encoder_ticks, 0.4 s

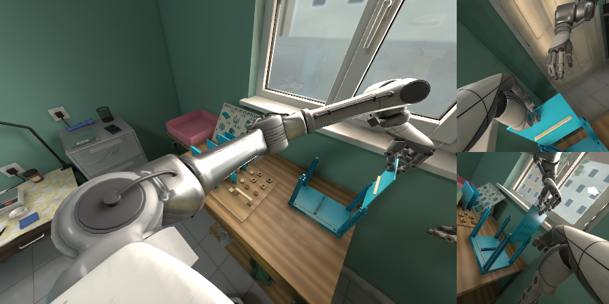R joints 10 65 -17 136 46 -44 24, 561 -266 262, 34 25 -91, 74 52 42, 104, tips 9 -10 133, 25 112 135, 6 113 135, -11 113 131. L joints 81 17 -41 64 91 -79 -36, 715 -112 355, 0 -10 -100, 4 99 -10, 0, tips 18 -44 134, 18 -58 135, 7 -49 67, -11 -47 60. Torso joints 752. Base. Head 42 39. Camera 120 54 701, 58 51 -64, 66 -75 0
2157,2785,1856,3594,2573,1547,2321,104,9,-10,133,25,112,135,6,113,135,-11,113,131,2967,2240,1586,2778,3089,1150,1643,0,18,-44,134,18,-58,135,7,-49,67,-11,-47,60,752,0,0,2048,2522,2496

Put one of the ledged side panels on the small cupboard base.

2158,2786,1857,3595,2574,1547,2322,104,9,-10,133,25,112,135,7,113,135,-11,113,131,2900,2226,1552,2783,3062,1203,1606,0,17,-65,126,22,-37,125,7,-49,68,-11,-47,60,751,0,0,2048,2522,2496
